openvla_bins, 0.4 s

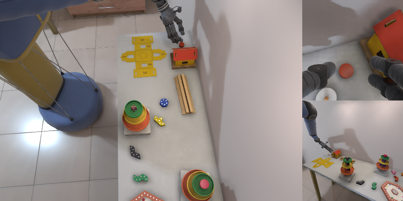R 168 -376 1226, 54 65 54, -37 76 -54, 51, tips 0 -38 177, 15 36 178, -15 36 179. Base. Camera 1038, -2 -42 -91

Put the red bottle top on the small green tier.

133 131 139 128 128 128 86 128 128 128 128 128 128 128 128 128 128 128 128
